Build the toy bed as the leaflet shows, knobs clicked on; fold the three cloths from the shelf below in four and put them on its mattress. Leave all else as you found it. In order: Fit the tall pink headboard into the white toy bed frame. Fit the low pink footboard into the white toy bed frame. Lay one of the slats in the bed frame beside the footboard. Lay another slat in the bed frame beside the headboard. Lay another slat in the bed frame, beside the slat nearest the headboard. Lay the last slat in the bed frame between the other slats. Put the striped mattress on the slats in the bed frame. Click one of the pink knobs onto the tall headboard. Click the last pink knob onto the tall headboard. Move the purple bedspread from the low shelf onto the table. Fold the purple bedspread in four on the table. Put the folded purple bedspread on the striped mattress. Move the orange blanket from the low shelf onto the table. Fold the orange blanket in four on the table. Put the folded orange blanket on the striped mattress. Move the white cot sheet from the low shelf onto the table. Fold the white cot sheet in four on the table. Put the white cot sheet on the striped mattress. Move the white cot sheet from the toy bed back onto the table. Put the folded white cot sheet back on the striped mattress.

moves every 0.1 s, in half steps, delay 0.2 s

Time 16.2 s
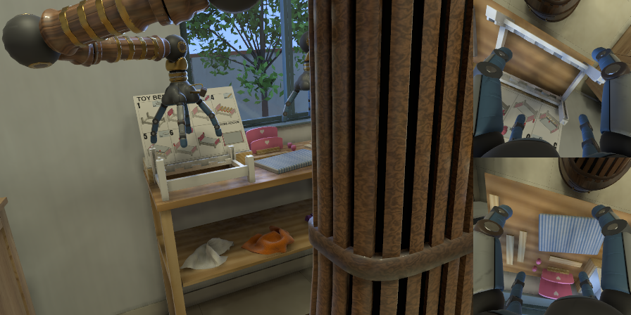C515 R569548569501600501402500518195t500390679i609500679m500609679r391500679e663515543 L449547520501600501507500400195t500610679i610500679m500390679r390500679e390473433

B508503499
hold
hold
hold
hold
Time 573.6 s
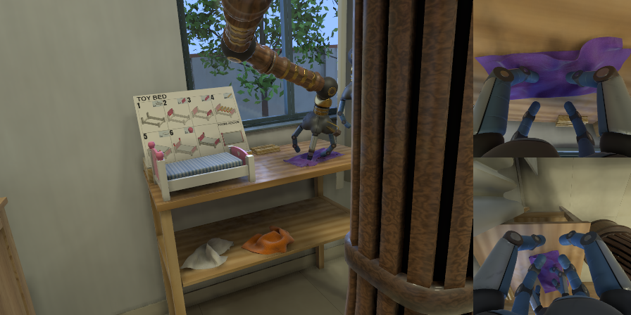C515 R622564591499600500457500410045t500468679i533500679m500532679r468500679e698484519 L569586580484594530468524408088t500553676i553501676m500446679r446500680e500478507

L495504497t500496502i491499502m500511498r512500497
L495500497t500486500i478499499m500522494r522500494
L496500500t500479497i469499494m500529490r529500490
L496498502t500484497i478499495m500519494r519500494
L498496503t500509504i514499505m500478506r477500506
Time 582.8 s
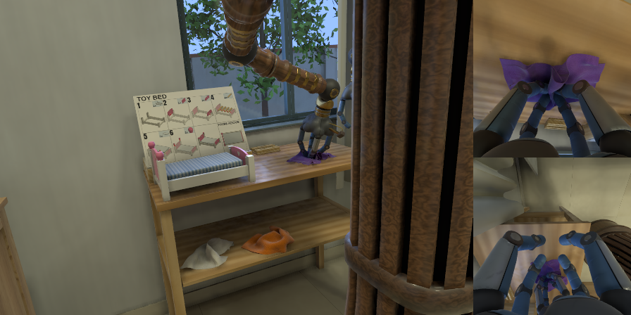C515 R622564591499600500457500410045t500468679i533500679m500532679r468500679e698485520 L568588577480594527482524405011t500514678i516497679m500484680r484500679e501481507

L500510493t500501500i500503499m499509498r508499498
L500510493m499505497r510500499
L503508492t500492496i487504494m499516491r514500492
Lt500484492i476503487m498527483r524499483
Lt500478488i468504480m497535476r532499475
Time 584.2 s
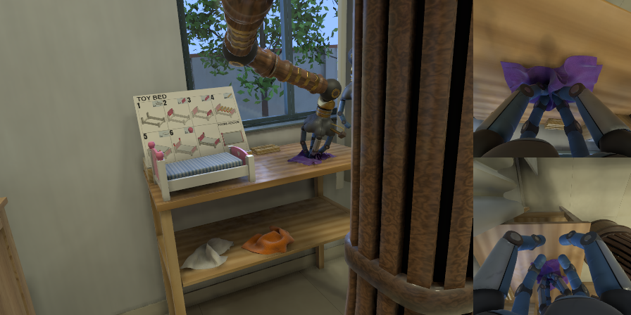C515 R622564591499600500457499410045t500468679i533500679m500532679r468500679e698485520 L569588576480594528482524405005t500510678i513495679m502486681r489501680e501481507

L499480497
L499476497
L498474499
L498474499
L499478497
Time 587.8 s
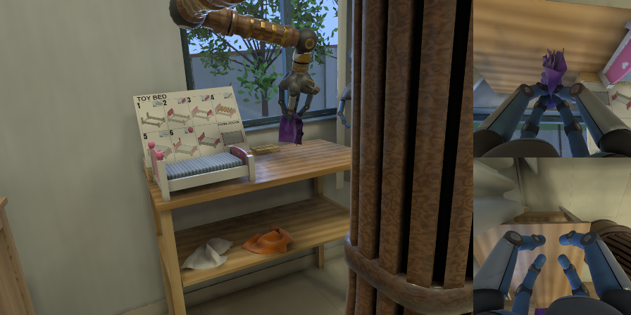C515 R622564591499600500457499410045t500468679i533500679m500532679r468500679e698484520 L548544564485594531464524410005t500510678i513495679m502486681r489501680e465451501

L472482484500506500500e474484486
L480488487500504500500
L487490491500504500500
L493496493
hold
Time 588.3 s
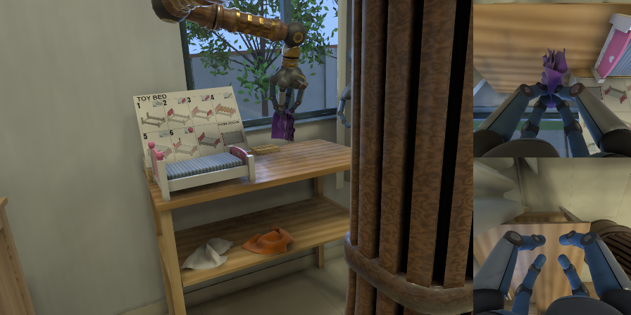C515 R622564591499600500457500410045t500468679i533500679m500532679r468500679e698484519 L539538560488594532457524413005t500510678i513495679m502486681r489501680e455447495

hold
hold
hold
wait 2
L488496492
L477494488
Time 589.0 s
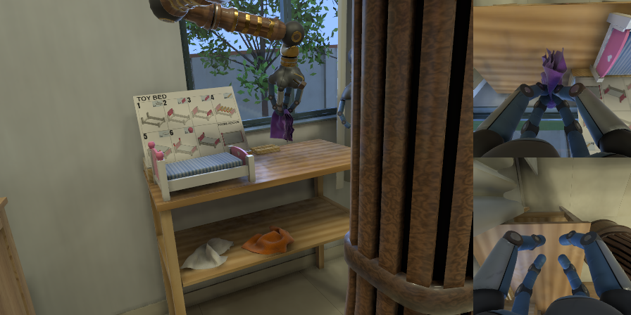C515 R622564591499600500457499410045t500468679i533500679m500532679r468500679e698484519 L538538559488594532456524414005t500510678i513495679m502486681r489501680e454447495

L465492485
L456490479e469488478
L443488473
L435486472
L430486469e445490456
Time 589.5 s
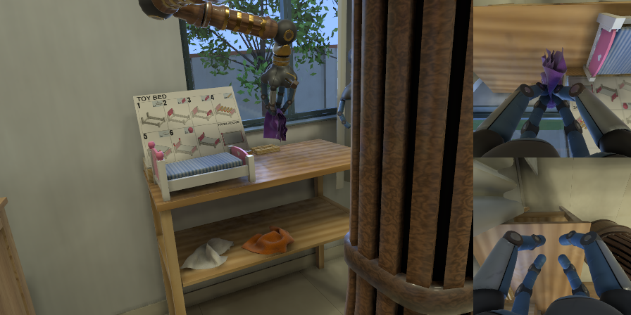C515 R622564591499600500457499410045t500468679i533500679m500532679r468500679e698484520 L530537555488594532456524414005t500510678i513495679m502486681r489501680e448445491

L430488469e448484455
L430488469e452484453
L431488470
L431486470
L430484469e456488446
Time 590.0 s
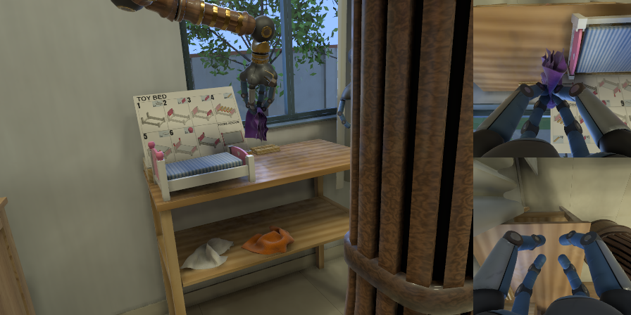C515 R622564591499600500457499410045t500468679i533500679m500532679r468500679e698484519 L512534549488594533456524414005t500510678i513495679m502486681r489501680e432440477

L430488469e457484441
L431488470e459484441
L431492470498500503500
L430494472497500505500
L431498470497500508500
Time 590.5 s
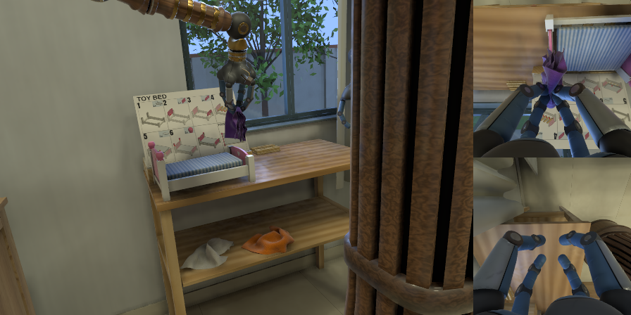C515 R622564591499600500457499410045t500468679i533500679m500532679r468500679e698484519 L491530540488594532456524414005t500510678i513495679m502486681r489501680e419437461

L430500472496500510500e479482458
L428502471496498510500e484480461
L430502472496498510500e483484460
L430502472496500510500e486486463
L429502474496500510500e488486464
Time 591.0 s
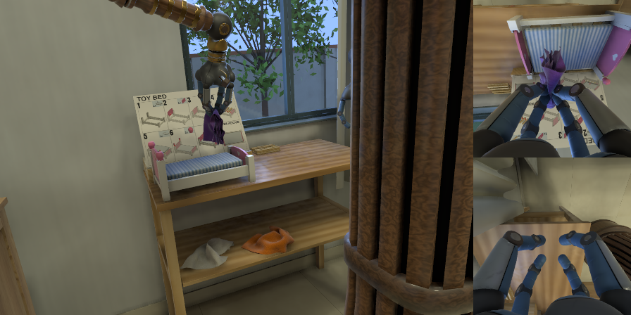C515 R622564591499600500457499410045t500468679i533500679m500532679r468500679e698484519 L472530533481594529455518413005t500510678i513495679m502486681r489501680e412432447

L429502474496500510500e488488464
L430502472496500510500e489488465
L430502472498500511500e491492466
L430502472498500511500e490490463
L432504473496500510500i470505479e493490470
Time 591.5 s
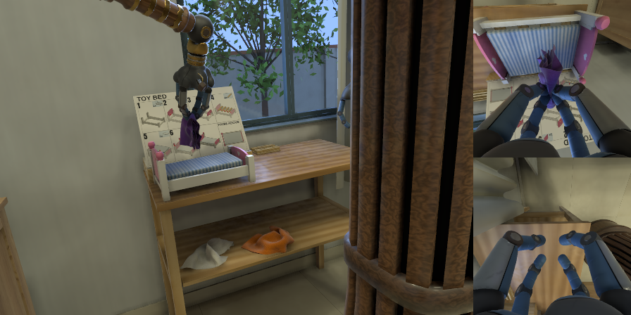C515 R622564591499600500457499410045t500468679i533500679m500532679r468500679e698484519 L452531526473593526453511413005t500510678i513495679m502486681r489502680e407428435

L435508475496498510500e495494475
L447524478497498508500
L463540484498500506500
L478546490
L490546494
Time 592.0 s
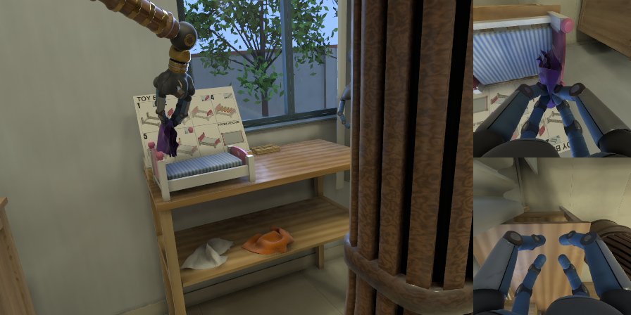C515 R622564591499600500457500410045t500468679i533500679m500532679r468500679e698484519 L435535520466591524452505412005t500510679i512495679m502486681r489502680e405427425

L496536495
L498524496e499514509
L499512497
hold
hold
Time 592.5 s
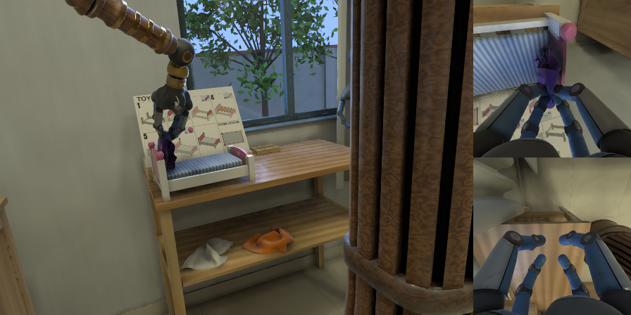C515 R622564591499600500457500410045t500468679i533500679m500532679r468500679e698484520 L433546519465591524452505412005t500510679i512495679m502486681r489502680e404434426

hold
hold
hold
hold
L501500498
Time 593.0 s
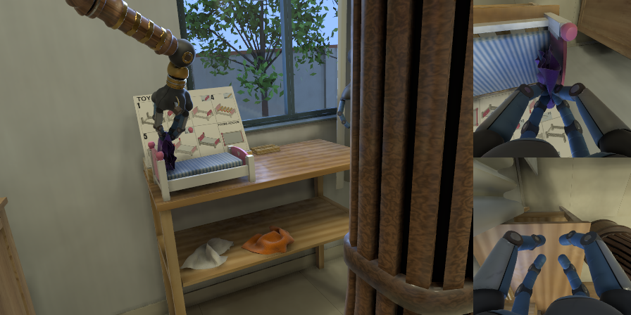C515 R622564591499600500457500410045t500468679i533500679m500532679r468500679e698484519 L433546519465591524452505412005t500510679i512495679m502486681r489502680e404434426

L501502498499500502500
L504504498497500505500
L504504498498500506500
L504506500497500508500
L504508500496500510500
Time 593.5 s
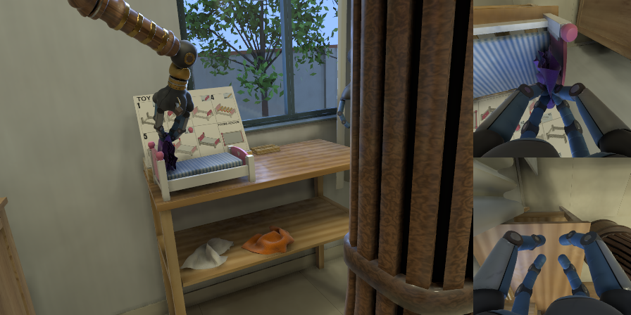C515 R622564591499600500457500410045t500468679i533500679m500532679r468500679e698484519 L433546519463590523452503412005t500510679i512495679m502486681r489502680e404434428

L507508500498500511500
L507508500498500511500
L507508500496500510500
L506510499496500510500
L504510500496500510500
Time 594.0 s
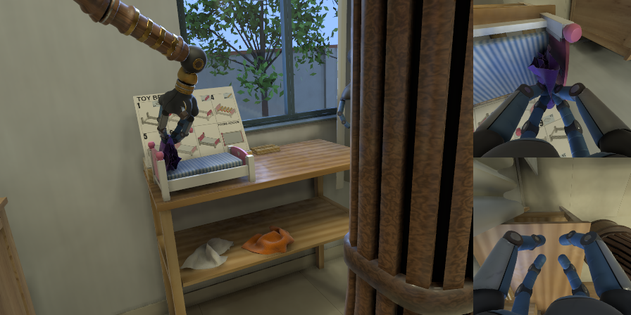C515 R622564591499600500457500410045t500468679i533500679m500532679r468500679e698484520 L435549519455587521452496412005t500510679i512495679m502486681r489502680e406436435

L504508500496500510500
L507508500496500510500
L507510500496500510500
L511512502496500510500
L513512501497500508500
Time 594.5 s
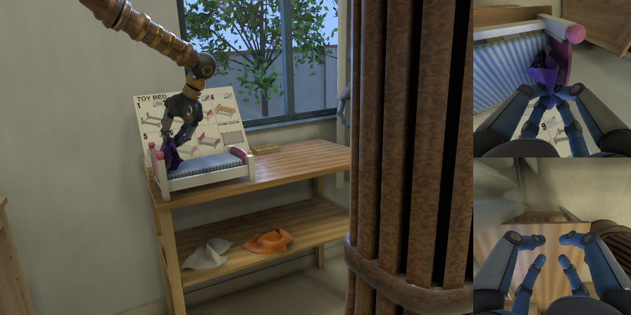C515 R622564591499600500457500410045t500468679i533500679m500532679r468500679e698484519 L436551520448583517453489413005t500510679i512495679m502486681r489502680e409438444

L515514502
L515516502e513512527
L517516504e511514524
L518516505e509522520
L520518506e513524525
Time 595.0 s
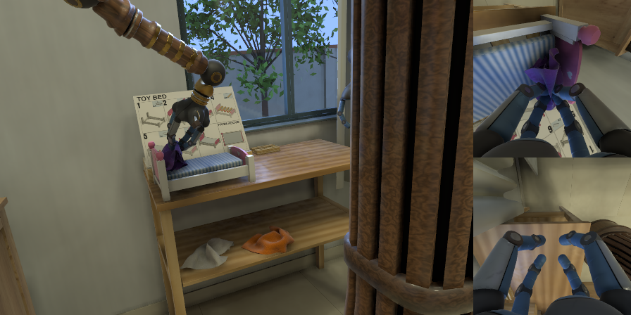C515 R622564591499600500457500410045t500468679i533500679m500532679r468500679e698484519 L440555521444581516453485413005t500511679i512495679m502486681r489502680e413441452

L520518506
L521518504
L521518504
L518516505
L520516506
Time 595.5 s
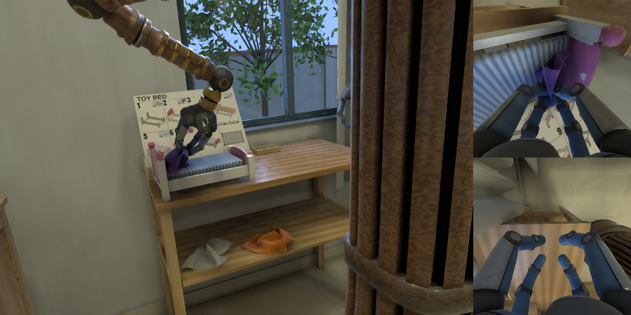C515 R622564591499600500457499410045t500468679i533500679m500532679r468500679e698484519 L446561523444581516453485413005t500511679i512495679m502486681r489502680e415447457

L522514507
L523514505
L523512505
L525510506e519512526
L520508506
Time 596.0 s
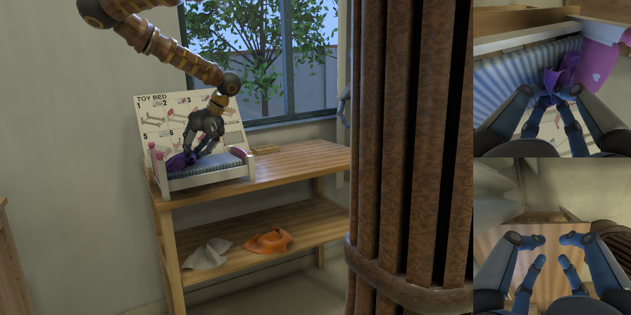C515 R622564591499600500457499410045t500468679i533500679m500532679r468500679e698484519 L451565525444581516453485413005t500511679i512495679m502486681r489502680e418452462

L516508505
L512506503
L507502500
L504500498
hold
